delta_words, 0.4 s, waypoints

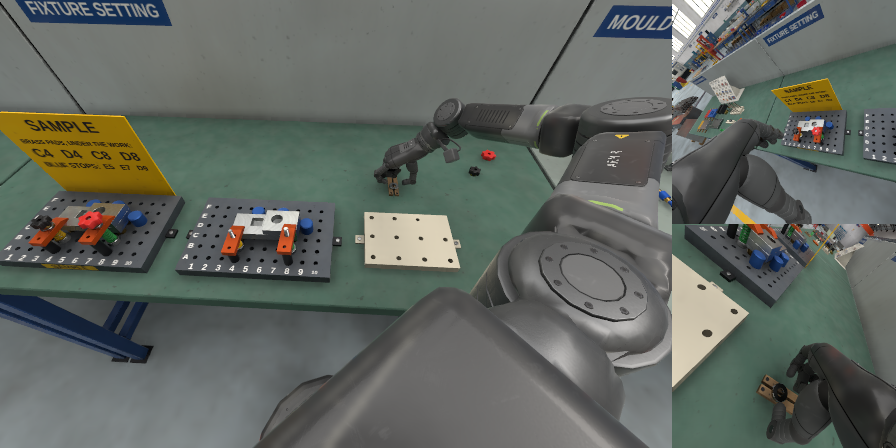R 168 529 558, 0 100 0, -100 0 5, 23, tips 17 20 107, 16 74 108, 6 44 74, -10 41 66, -21 39 59. L -397 116 161, 0 100 0, 62 0 -79, 96, tips 15 12 123, 21 -106 124, 4 -106 125, -13 -107 122, -28 -104 102. Base. Head -38 51. Camera 546, 1 79 62, 100 -1 0

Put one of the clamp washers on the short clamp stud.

R left 1 down 11 close 9t500505500i500491500m500500501r500500500l501500500 L right 0 tipaway 0 B500500500 E500500
